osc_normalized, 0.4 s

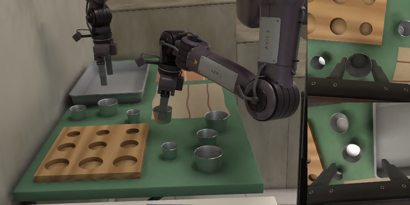R 560 -240 132, 0 0 -100, 0 -100 0, 110. L 360 -7 87, 23 0 -97, 1 -100 0, 57. Base. Camera 272 1133 556, 9 -93 -36, -99 -7 -8

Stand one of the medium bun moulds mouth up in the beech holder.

[0.002, -0.001, -0.002, 0.000, 0.000, 0.000, -1.00, 0.502, 0.128, 0.018, 0.000, 0.008, -0.001, 0.02, 0.000, 0.000, 0.000]
